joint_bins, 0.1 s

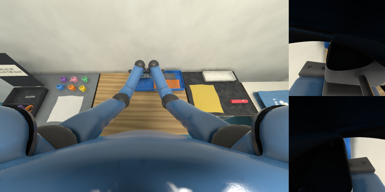R joints -15 36 57 -6 -70 -75, 713 -68 890, 41 1 -91, 91 1 41, 3. L joints -19 38 55 -8 -70 -69, 710 33 894, 41 0 -91, -91 -1 -41, 4. Torso joints 721. Base. Head 0 63. Camera 92 0 1627, 46 0 -89, 0 -100 0

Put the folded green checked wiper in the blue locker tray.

127 121 134 127 128 131 0 127 121 134 128 128 129 3 128 128 128 128 128 128
